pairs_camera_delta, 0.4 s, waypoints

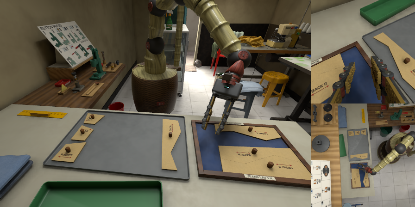R 206 85 542, -41 91 -10, -82 -31 48, 36. Camera 470, -1 -84 -55

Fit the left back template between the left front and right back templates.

position x=-119 y=-13 z=+35 rotation rx=+0.4 ry=-1.3 rz=-0.8
